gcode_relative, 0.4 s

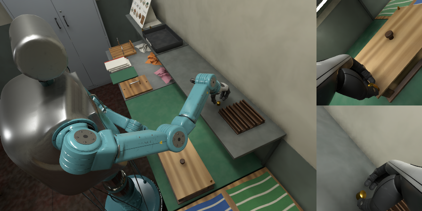R 652 -139 357, 4 0 -100, 100 -1 4, 32, tips 15 24 124, 21 71 125, 4 72 125. L 306 -37 116, -5 3 -100, -95 32 6, 9, tips 15 -37 126, 20 -61 125, 3 -62 126. Base. Camera 116 -584 1064, 28 62 -73, 84 -52 -12

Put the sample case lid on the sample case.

T1 G91 G1 X0.2 Y-0.4 Z-10.9 A0.0 B0.0 C0.0 S31.5
T1 M100 (thumb) -0.4 -6.8 2.1
T1 M100 (index) 0.1 3.1 0.9
T1 M100 (middle) 0.0 1.0 0.4
T2 G91 G1 X0.1 Y0.0 Z-8.0 A0.0 B0.0 C0.0 S0.0
